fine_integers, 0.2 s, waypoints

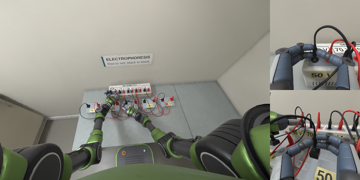R 551 40 921, 94 34 3, 34 -94 6, 6, tips 0 -12 128, 12 11 130, -12 10 130. L 653 173 955, 100 0 -10, -1 -99 -10, 6, tips 0 11 128, 12 -11 130, -12 -11 130. Base. Camera 103 -6 1782, 55 -5 -84, -9 -100 0
55146,3998,92142,-20125,-4170,-20993,558,0,-1199,12835,1152,1090,13030,-1151,1048,12996,65342,17342,95483,-22733,1153,-20610,554,0,1147,12759,1151,-1113,12970,-1151,-1122,13049,0,0,0

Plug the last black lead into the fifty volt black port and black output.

55131,3937,91666,-20141,-4181,-20987,208,0,-1048,12769,1151,821,12875,-1152,947,12892,65342,17350,95411,-22723,1151,-20618,0,0,813,12578,1152,-868,12851,-1152,-750,12860,-4,1,0
